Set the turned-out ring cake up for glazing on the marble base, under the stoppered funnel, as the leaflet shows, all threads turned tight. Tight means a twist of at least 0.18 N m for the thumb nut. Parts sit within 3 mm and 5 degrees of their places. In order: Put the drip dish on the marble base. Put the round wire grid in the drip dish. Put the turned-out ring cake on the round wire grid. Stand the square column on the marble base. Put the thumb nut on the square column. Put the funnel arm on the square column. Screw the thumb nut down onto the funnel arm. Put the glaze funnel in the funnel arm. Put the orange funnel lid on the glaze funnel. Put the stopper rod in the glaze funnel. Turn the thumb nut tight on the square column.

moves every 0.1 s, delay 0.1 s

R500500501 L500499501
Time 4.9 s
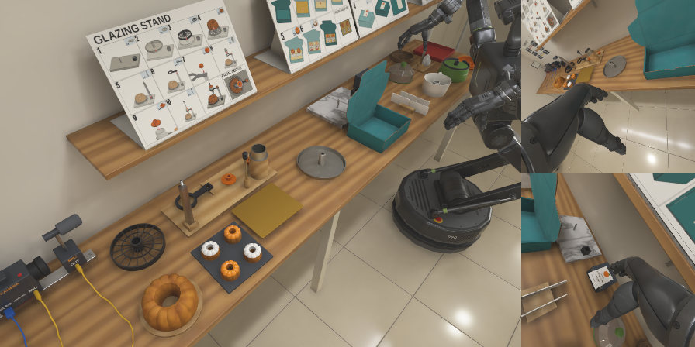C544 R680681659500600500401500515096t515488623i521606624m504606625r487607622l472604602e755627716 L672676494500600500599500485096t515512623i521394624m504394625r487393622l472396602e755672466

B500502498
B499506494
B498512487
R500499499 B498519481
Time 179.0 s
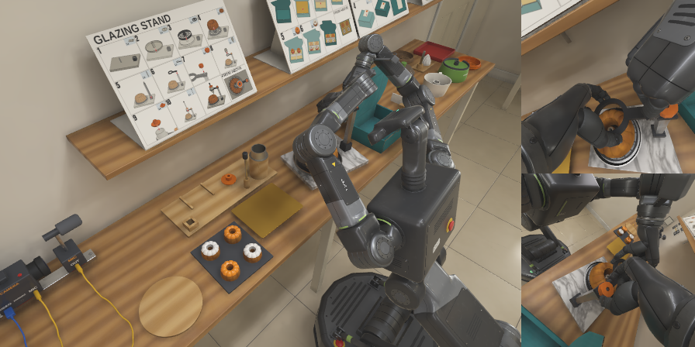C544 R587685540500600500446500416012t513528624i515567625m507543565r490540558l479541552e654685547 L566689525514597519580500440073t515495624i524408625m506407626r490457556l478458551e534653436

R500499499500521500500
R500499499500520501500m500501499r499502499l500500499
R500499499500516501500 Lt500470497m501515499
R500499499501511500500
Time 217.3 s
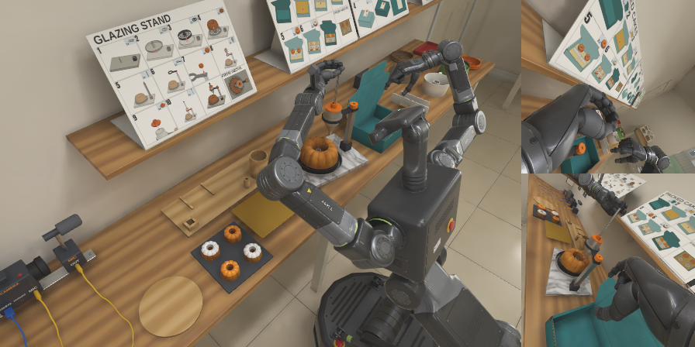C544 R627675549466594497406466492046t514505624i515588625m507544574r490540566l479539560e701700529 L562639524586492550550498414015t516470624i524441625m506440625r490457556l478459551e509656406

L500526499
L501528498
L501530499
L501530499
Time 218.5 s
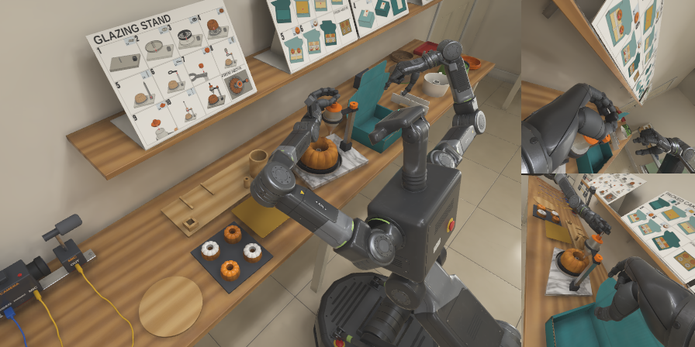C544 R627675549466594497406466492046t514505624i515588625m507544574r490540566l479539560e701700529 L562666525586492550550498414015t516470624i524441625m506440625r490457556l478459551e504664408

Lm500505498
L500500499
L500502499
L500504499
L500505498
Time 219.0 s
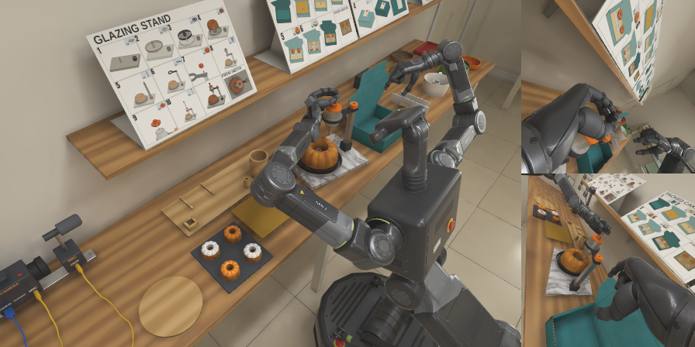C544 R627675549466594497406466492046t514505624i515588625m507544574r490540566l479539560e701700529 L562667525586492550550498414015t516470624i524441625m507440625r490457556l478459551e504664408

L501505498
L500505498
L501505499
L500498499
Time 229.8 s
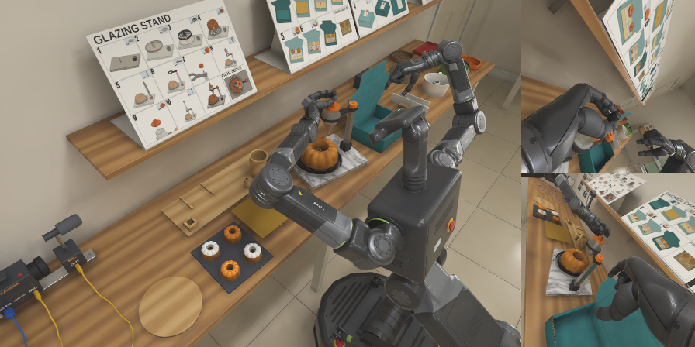C544 R627675549466594497406466492046t514505624i515588625m507544574r490540566l479539560e701700529 L561669526586492550550493414013t515469625i524441626m506441625r490457556l478459551e503667409

L500493498
hold
hold
hold
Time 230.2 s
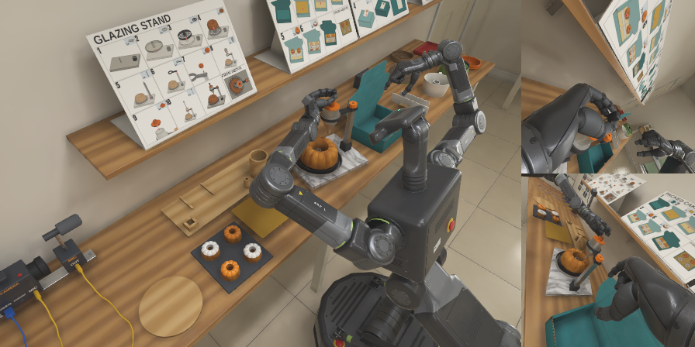C544 R627675549466594497406466492046t514505624i515588625m507544574r490540566l479539560e701700529 L561667526586492550550494414013t515470625i524441626m506441625r490457556l478459551e504666409

L499500499501500500500
L499502499502500500500t501487496i497510496
L498504499503500500500
L499505498
L500505498
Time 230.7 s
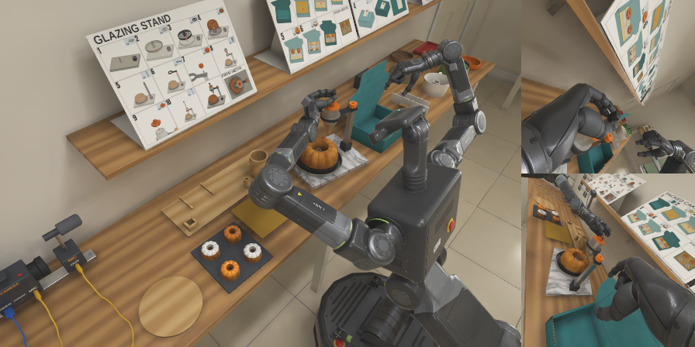C544 R627675549466594497406466492046t514505624i515588625m507544574r490540566l479539560e701700529 L560668526586491550550495414013t515470625i523441625m506441625r490457556l478459551e503668409

L501505498
L500498498
L500498499
hold
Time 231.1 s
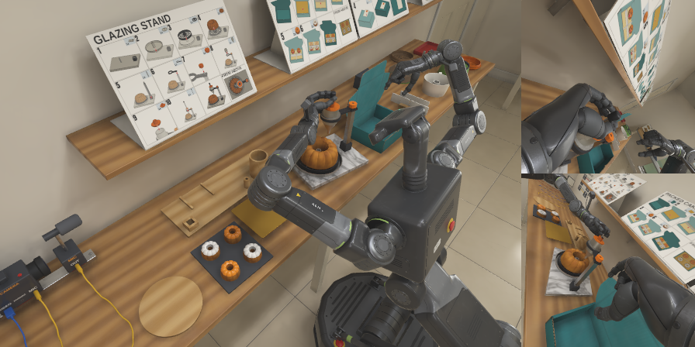C544 R627675549466594498406466492046t514505624i515588625m507544574r490540566l479539560e701700529 L560669526586490550550496414013t516470625i523441625m506441625r490457556l478459551e502669409

hold
hold
hold
L500495498
L500492498
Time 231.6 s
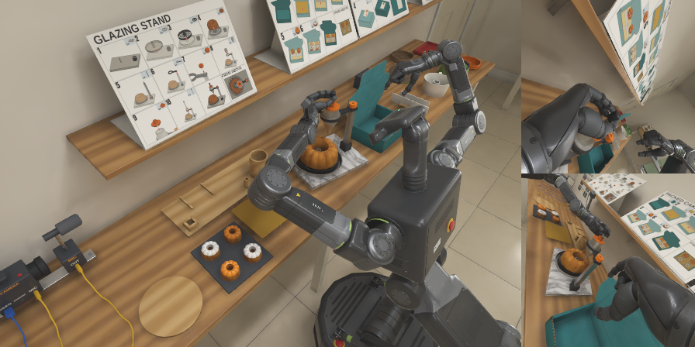C544 R627675549466594497406466492046t514505624i515588625m507544574r490540566l479539560e701700529 L560669526586490550550496413013t516470625i523441625m506441625r490457556l478459551e502669409

L500492498
hold
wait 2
L500499499499500501500
L501500500498500502500
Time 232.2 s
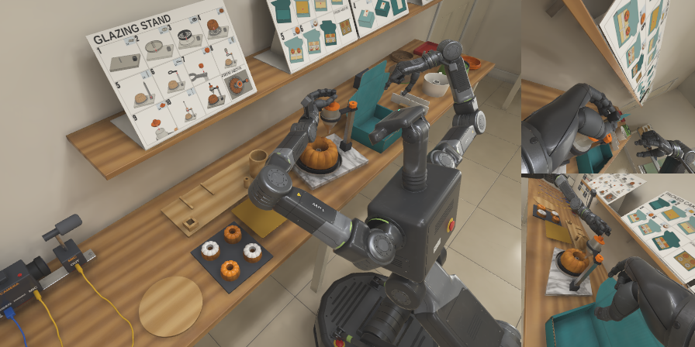C544 R627675549466594497406466492046t514505624i515588625m507544574r490540566l479539560e701700529 L560667526586490550550496413013t515470625i523441625m506441625r490457556l478459551e503668409

L501501500497500503500
L501504499
L500505499
L501506498
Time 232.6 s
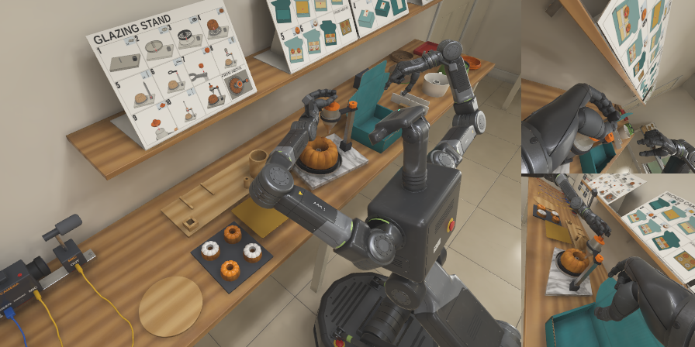C544 R627675549466594497406466492046t514505624i515588625m507544574r490540566l479539560e701700529 L560668527586494550550495414013t515470625i523441625m506441625r490457556l478459551e504666409

L500504499
L500498499
L500498499
Lt498487496i499510496m500501499
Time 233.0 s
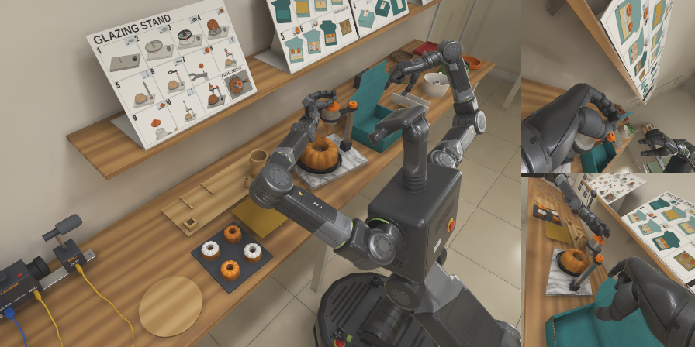C544 R627675549466594498406466492046t514505624i515588625m507544574r490540566l479539560e701700529 L560669527586494550550495414013t516470625i523441625m506441625r490457556l478459551e503667409

hold
hold
hold
L500495499
L500492499
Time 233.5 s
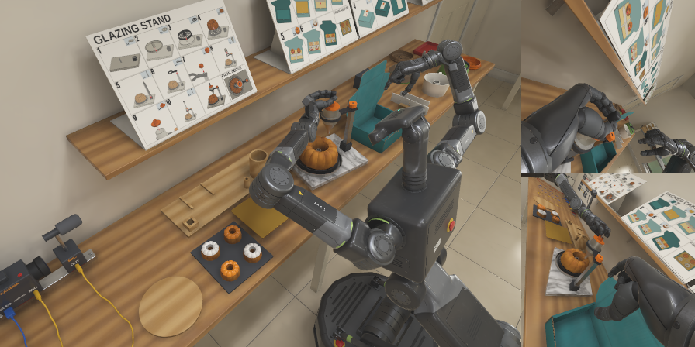C544 R627675549466594497406466492046t514505624i515588625m507544574r490540566l479539560e701700529 L561669527586494550550494414013t515470625i524442625m506441624r490457556l478459551e503666409

hold
hold
L500498498
hold
hold
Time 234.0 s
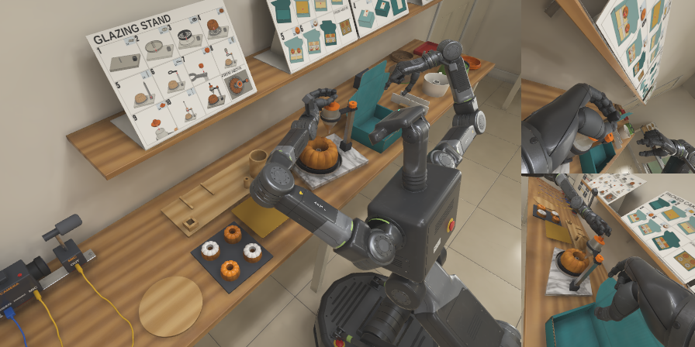C544 R627675549466594497406466492046t514505624i515588625m507544574r490540566l479539560e701700529 L561667527586494550550494414013t515470625i524442625m506441624r490457556l478459551e504666409

L500499499499500499500
L499499499497500498500
L499499499496500498500
L499499499496500498500t501486496i498509497m500502500
hold
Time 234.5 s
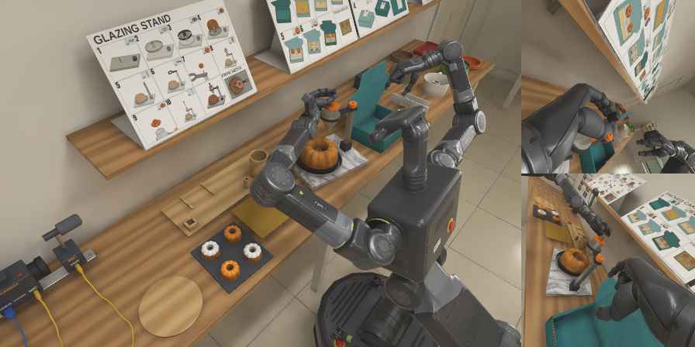C544 R627675549466594497406466492046t514505624i515588625m507544574r490540566l479539560e701700529 L560668527586494550550490414013t514470624i524442625m506441624r490457556l478459551e504665409

hold
hold
L500500499
L500502499
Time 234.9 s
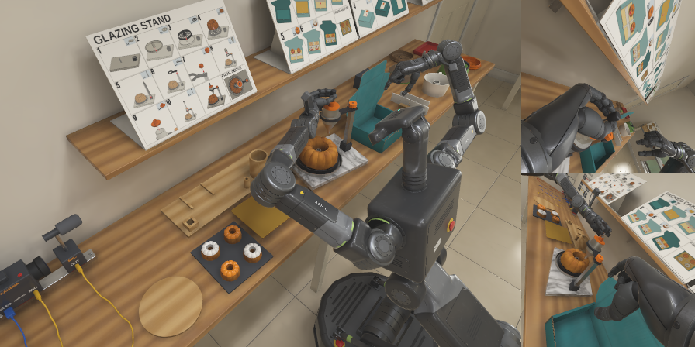C544 R627675549466594497406466492046t514505624i515588625m507544574r490540566l479539560e701700529 L560668527586494551550488414013t514470624i523442625m506440625r490457556l478459551e504664408

L500504499
L500503498
hold
hold
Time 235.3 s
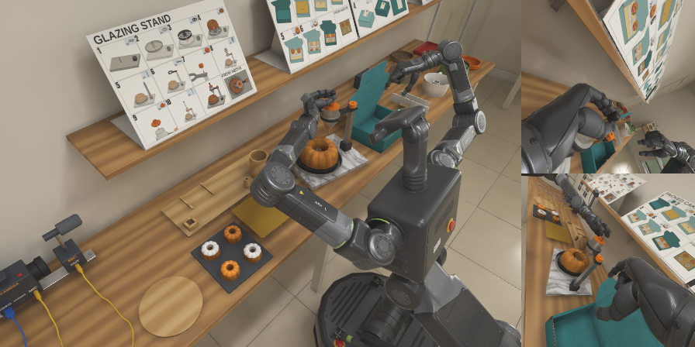C544 R627675549466594497406466492046t514505624i515588625m507544574r490540566l479539560e701700529 L560669527586494551550488414013t515470624i523441625m506441625r490457556l478459551e504665409

hold
Lt501493498i499505498m500501499
L500499499t500499500i500501500m500501500
Lt500501500i500499500m500499500
Lt500501500i500498500m500498500
L501498499502500502500t500502500i500498500m500497500
L501498499503500503500t500502500i500497500m500497500
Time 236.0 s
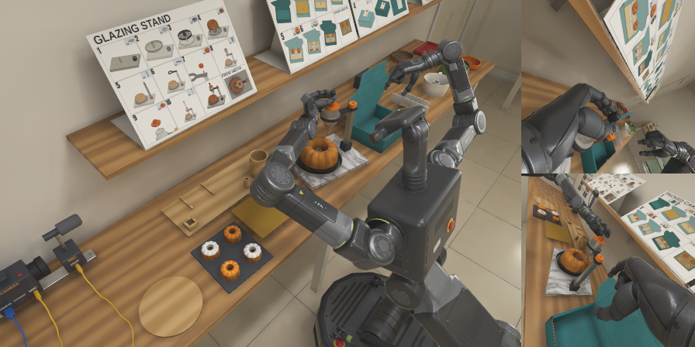C544 R627675549466594497406466492046t514505624i515588625m507544574r490540566l479539560e701700529 L560669527586494551550488414017t515472625i524439625m506439625r490457556l478459551e504665409

L502497499505500505500t500507500i500491500m500492500r500501502l500501501
L502497499506501505500t500505500m500492500r500500504l501502505
L502497499504501504500t500503500r500501504l501501504
Lr500503504l501501506
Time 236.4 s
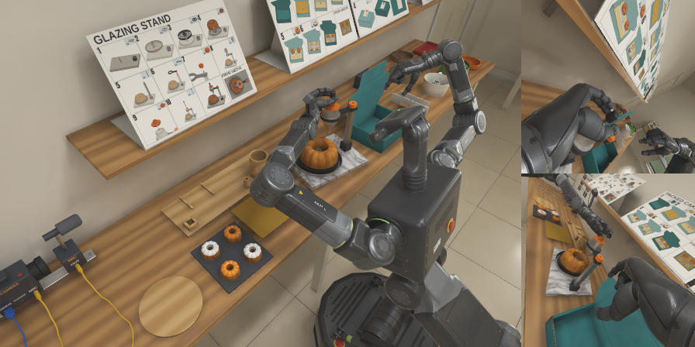C544 R627675549466594497406466492046t514505624i515588625m507544574r490540566l479539560e701700529 L561669527587497550550497413031t515477625i524431625m506431625r490457559l478460554e504666409

Lr500502504
Lr500501505l500501504
Ll500500502
L500498498t500493500i500505500m500505500
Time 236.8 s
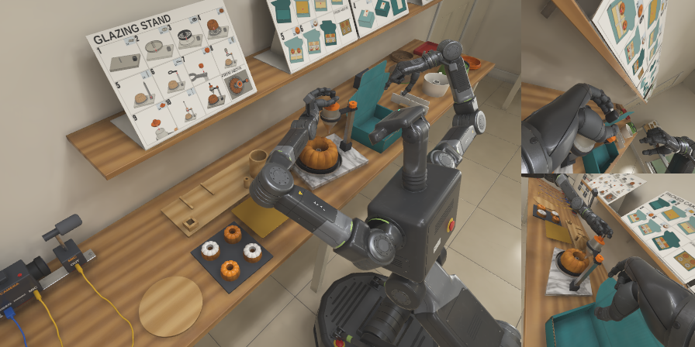C544 R627675549466594497406466492046t514505624i515588625m507544574r490540566l479539560e701700529 L561669527587497550549497413032t515477625i524430625m506430625r490460565l479461559e504667410

L500497497
L499497497501500500500t500494500i500506500m500505500
Lt500494500i500506500m500505500
L500499498t500495500i500506500m500505500
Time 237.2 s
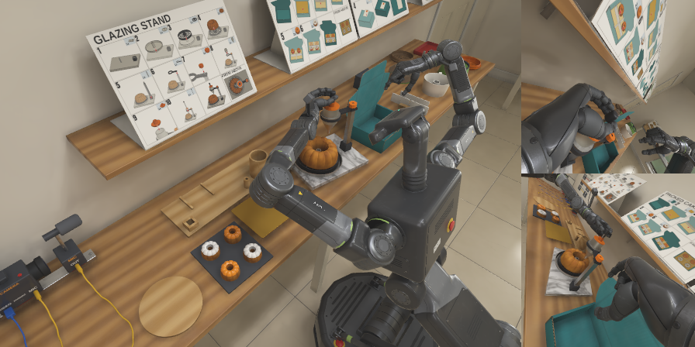C544 R627675549466594497406466492046t514505624i515588625m507544574r490540566l479539560e701700529 L561668527587497549549498413020t515471625i524436626m506435625r490460566l479461559e504666409

Lt500499500i500504500m500505500
Lt501495498i500502499m500501499
Lt501490497i499503498m500502498r500500499l500500499
Lt501486496i499505498m500503498r500500497l501500497
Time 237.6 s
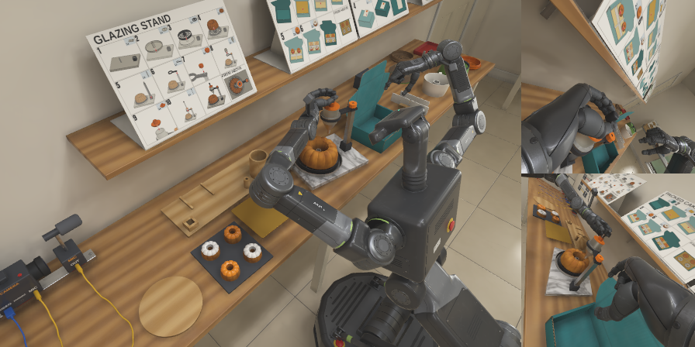C544 R627675549466594497406466492046t514505624i515588625m507544574r490540566l479539560e701700529 L561668527587497550549498413017t515470625i524438626m506438625r490460566l479461559e503667409

hold
Lt501489497m499505498r500500497l501499497
Lr500500497
Ll500500498
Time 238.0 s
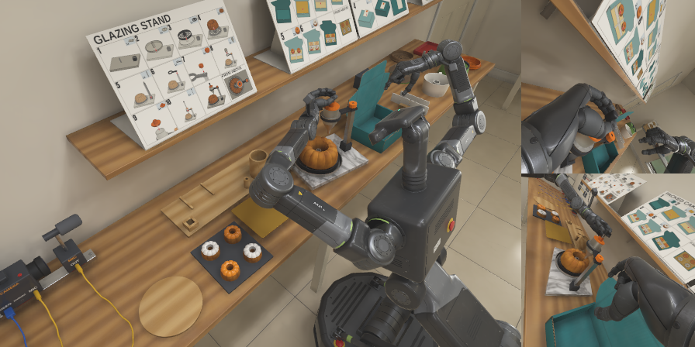C544 R627675549466594497406466492046t514505624i515588625m507544574r490540566l479539560e701700529 L561668527587497549549498413015t515468624i524438626m506437625r490460562l479460556e503667409

L500497498r500500497l500500498
L500491498
L499483498499500501500r500499497l500499498
L499474499
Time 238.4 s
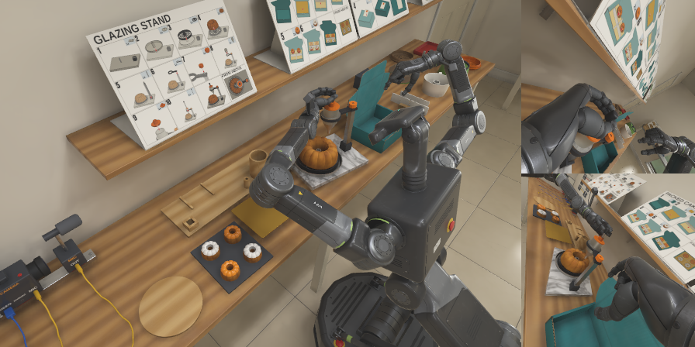C544 R627675549466594497406466492046t514505624i515588625m507544574r490540566l479539560e701700529 L561666527587497549549498413015t515468624i524438626m506437625r491460559l479460554e504666409

L499469498498500502500
L500469498r499499499l500499498
L500473498
L500483499
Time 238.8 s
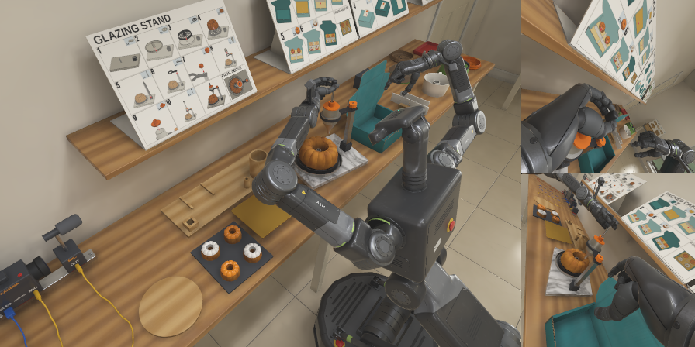C544 R627675549466594497406466492046t514505624i515588625m507544574r490540566l479539560e701700529 L561656527587500550549497413015t515468624i524438626m506437625r490459557l478459551e505662408

Li499506498r500499499
hold
L500499498
hold
L500503498
L501511498500500499500
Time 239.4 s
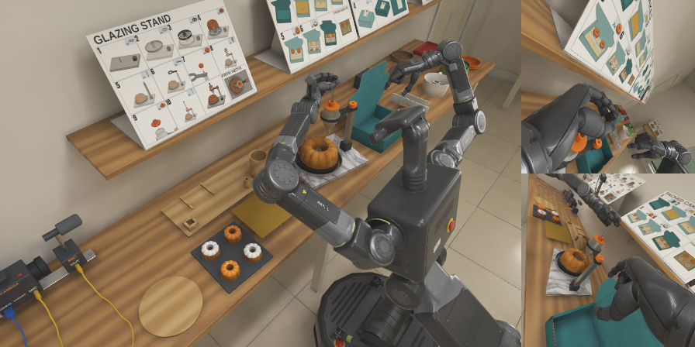C544 R627675549466594497406466492046t514505624i515588625m507544574r490540566l479539560e701700529 L560653527587500549549497413015t515468624i524438625m506437625r490458556l478458551e506661408

L501519498
L501525499
L501526499
L501524498
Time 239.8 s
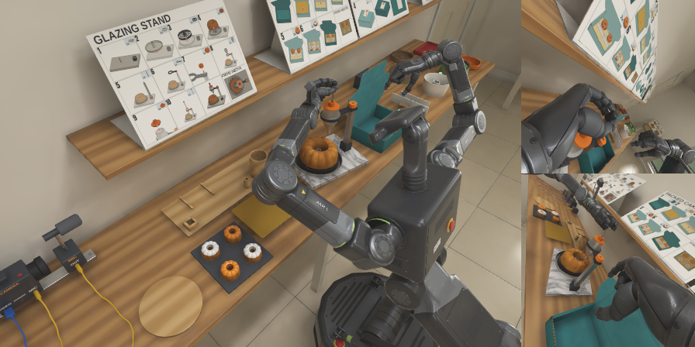C544 R627675549466594497406466492046t514505624i515588625m507544574r490540566l479539560e701700529 L561660527587499550549496413015t515468624i524438625m506437625r490458556l478458551e505663408

L501517498
hold
hold
hold
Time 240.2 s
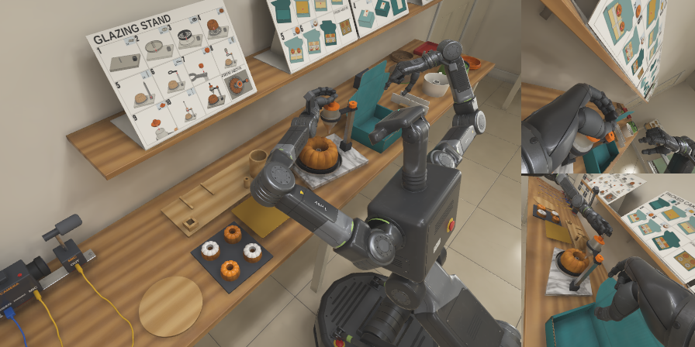C544 R627675549466594497406466492046t514505624i515588625m507544574r490540566l479539560e701700529 L561667527587499549549496413015t515468624i524438625m506437625r490458556l478458551e504665409

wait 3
L500499498
L500500498
hold
L500500499
L500500499
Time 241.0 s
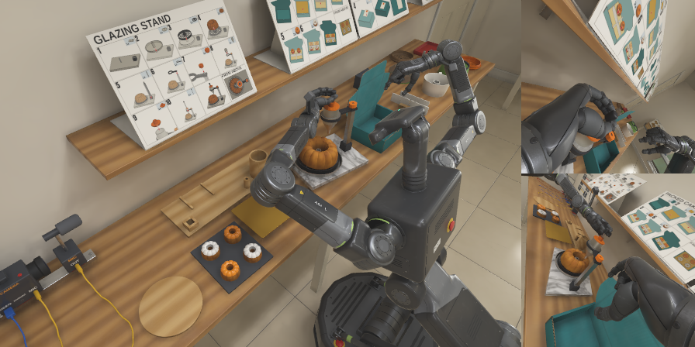C544 R627675549466594497406466492046t514505624i515588625m507544574r490540566l479539560e701700529 L561667527587499549549496413015t515468624i524438625m506437625r490458556l478458551e504665409

L500501498
L500501498
L500501498
L501501499
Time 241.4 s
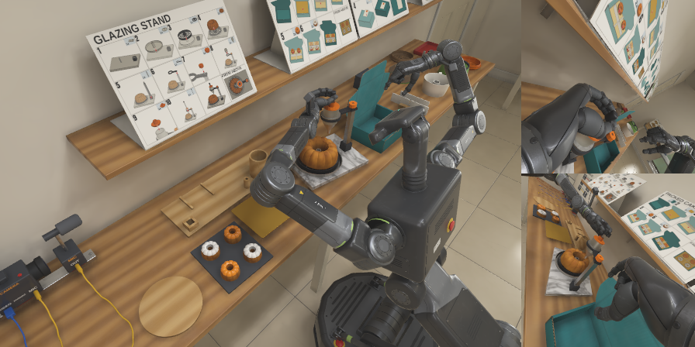C544 R627675549466594497406466492046t514505624i515588625m507544574r490540566l479539560e701700529 L561668527587499549549496413015t515468624i524438625m506437625r490458556l478458551e504665409

L501502498
L500499498
hold
L500498499
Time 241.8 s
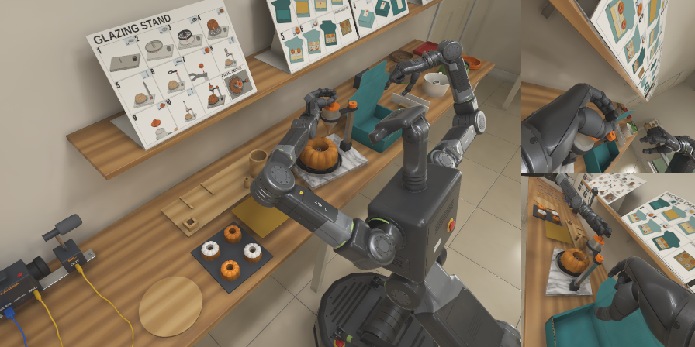C544 R627675549466594497406466492046t514505624i515588625m507544574r490540566l479539560e701700529 L561668527587499549549496413015t515468624i524438625m506437625r490458556l478458551e504665409

hold
hold
hold
L500497498
L500496498t500490497m501504499r500499500
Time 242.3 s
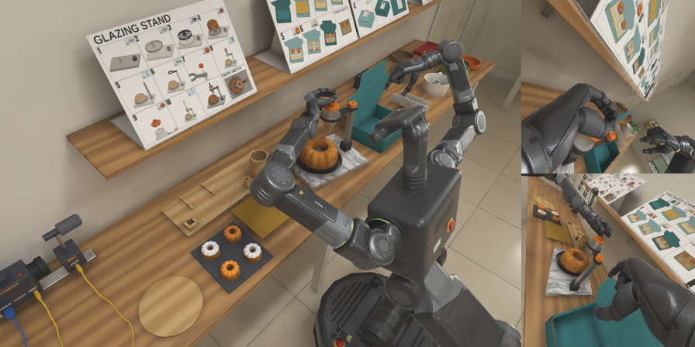C544 R627675549466594497406466492046t514505624i515588625m507544574r490540566l479539560e701700529 L561668527587499549549496413015t515468624i524438625m506437625r490458556l478458551e504665409

L499495498
L499497499500499499500
L499498499500499498500
hold
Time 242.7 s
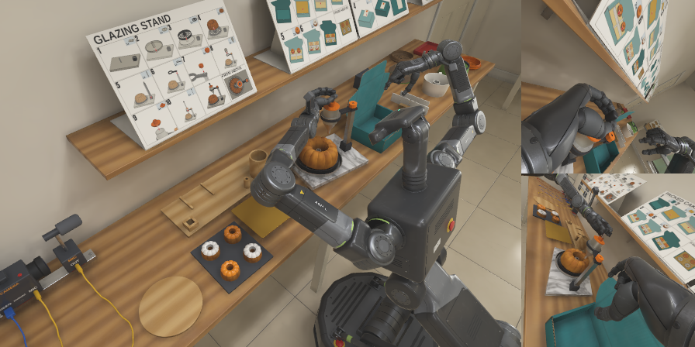C544 R627675549466594497406466492046t514505624i515588625m507544574r490540566l479539560e701700529 L561667527587499550550496413015t515468624i524438625m507437625r490457556l478458551e504664409

hold
L499500499
hold
hold
L500499499
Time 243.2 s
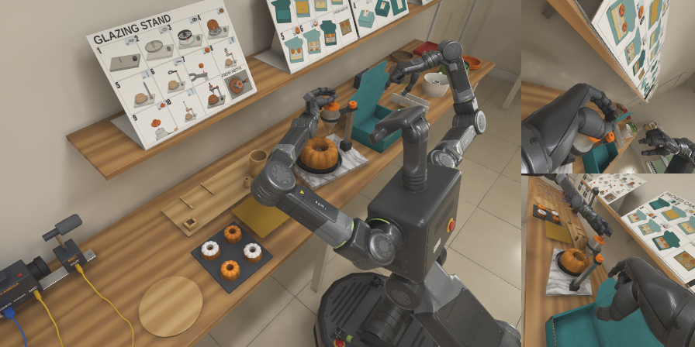C544 R627675549466594497406466492046t514505624i515588625m507544574r490540566l479539560e701700529 L561667527586498550550495414015t515468624i524438625m507437625r490457556l478458551e504664409

hold
hold
L500498499499500500500
L500498499498501500500
hold
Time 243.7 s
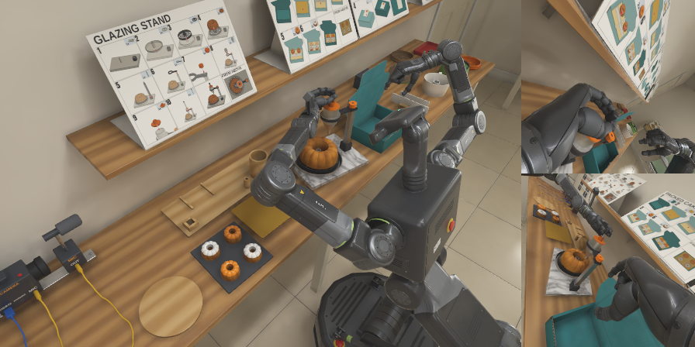C544 R627675549466594497406466492046t514505624i515588625m507544574r490540566l479539560e701700529 L561667527587498550550494414015t515468624i524438625m507438625r490457556l478458551e505664409

L500499498499500500500
hold
hold
hold
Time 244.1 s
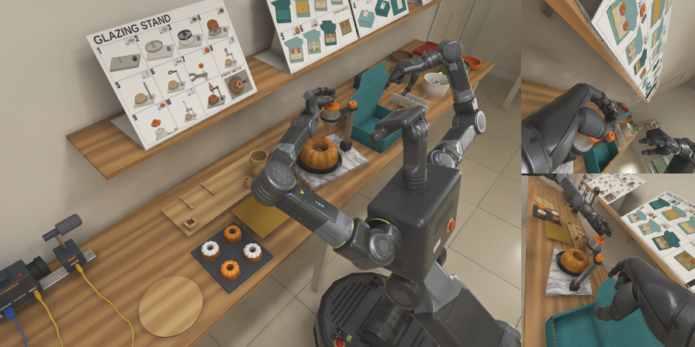C544 R627675549466594497406466492046t514505624i515588625m507544574r490540566l479539560e701700529 L561667527587499550550493414015t514468624i524438625m507437625r490457556l478458551e505664409

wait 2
L500499498499500500500
hold
L500499499
hold
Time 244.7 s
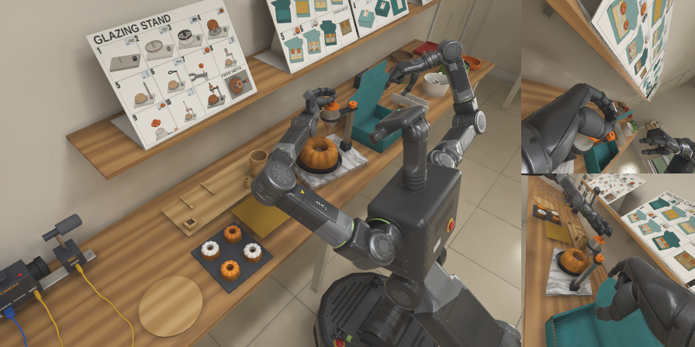C544 R627675549466594497406466492046t514505624i515588625m507544574r490540566l479539560e701700529 L561668527587500550550492414015t514468624i524438625m507437625r490457556l478458551e505664409

hold
Lt502490498m499505498
hold
hold
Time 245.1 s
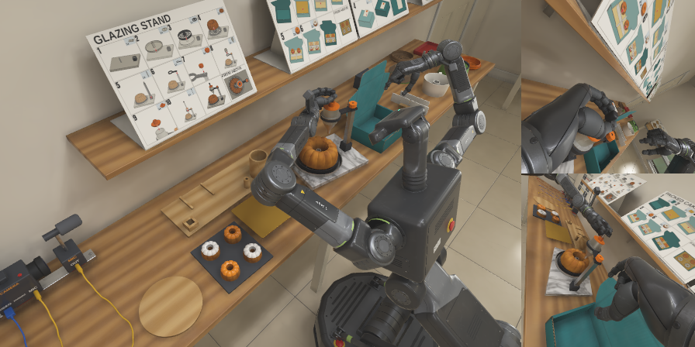C544 R627675549466594497406466492046t514505624i515588625m507544574r490540566l479539560e701700529 L561668527587500550550492414015t514468624i524438625m507437625r490457556l478458551e505664409

L500499498
hold
L500500498
hold
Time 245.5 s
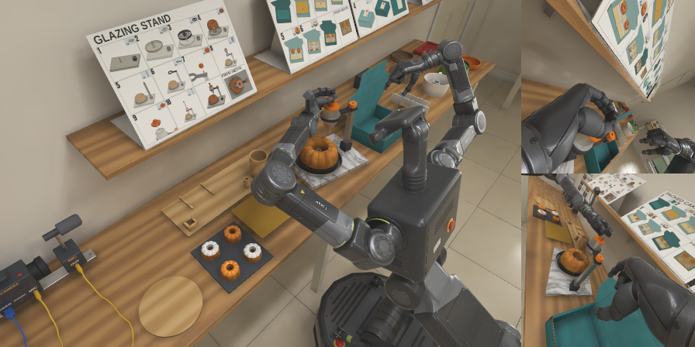C544 R627675549466594497406466492046t514505624i515588625m507544574r490540566l479539560e701700529 L561668527587500550550492414015t515469625i524438625m506438625r490457556l478458551e505664409

L500501498
L500501498
L500501498
L500501499
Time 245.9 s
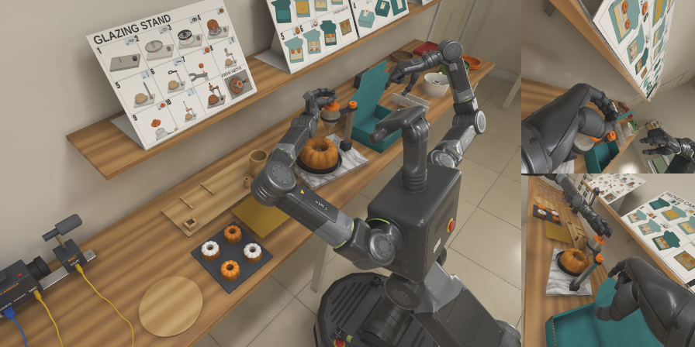C544 R627675549466594497406466492046t514505624i515588625m507544574r490540566l479539560e701700529 L561668527587499550550492414015t515469625i524438625m506438625r490457556l478458551e505664409

L500499499
hold
Lt500489497
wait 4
L501498498501500501500
hold
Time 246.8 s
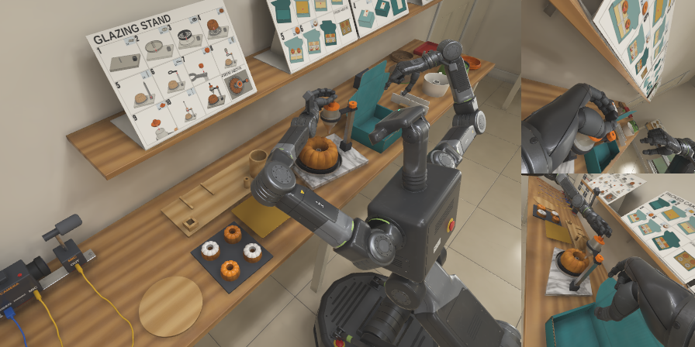C544 R627675549466594497406466492046t514505624i515588625m507544574r490540566l479539560e701700529 L561668527587499550550492414015t515468625i524438625m506438625r490457556l478458551e505664409

L501499498502500501500
L500499498
hold
L500498498501500500500
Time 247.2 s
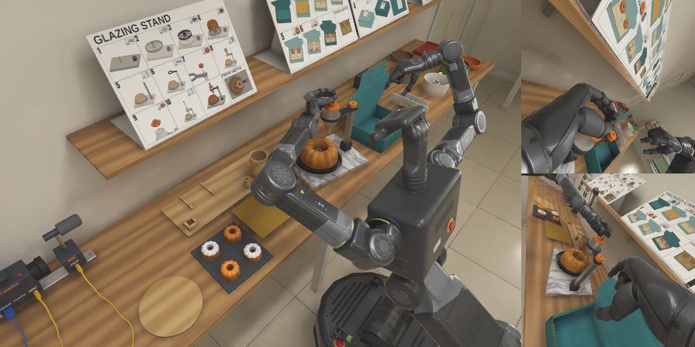C544 R627675549466594497406466492046t514505624i515588625m507544574r490540566l479539560e701700529 L561668527587500550550494413015t515468625i524438625m506438625r490457556l478458551e505664409

hold
L500498498502500500500
hold
hold
hold
